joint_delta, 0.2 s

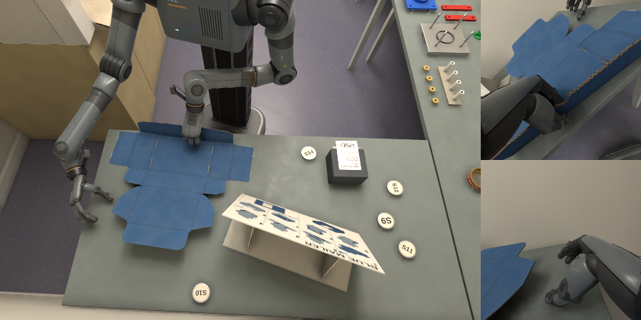R joints 28 17 5 56 89 -46 -29, 705 -192 30, 21 81 -54, 95 -4 31, 70, tips 17 3 124, 27 90 125, 6 90 124, -16 90 121. L joints -9 15 -60 120 -28 -88 62, 340 8 21, -10 -2 -100, -99 -10 10, 3, tips 17 -37 122, 24 -57 124, 6 -56 123, -13 -55 121. Torso joints 652. Base. Camera 813 360 1020, -39 -13 -91, -30 95 -1

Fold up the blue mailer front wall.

R504499499492499502494500t500500500i500500500m500500500r500500500 L494519488482464543530510t500505501i501494501m500494500r499493500 B500500500
